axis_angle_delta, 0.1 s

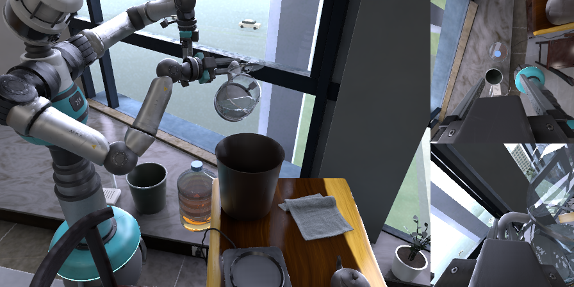R 558 129 428, 80 58 -11, 33 -59 -74, 16. L 371 312 348, 0 0 -100, 0 -100 0, 80. Camera 582 -824 780, -8 82 -56, 100 10 0

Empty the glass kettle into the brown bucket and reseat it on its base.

right position: 0.4 -1.1 0.4; rotation: 0.93 0.36 0.01 5.4; gripper: 0.0
left position: -0.1 0.0 0.0
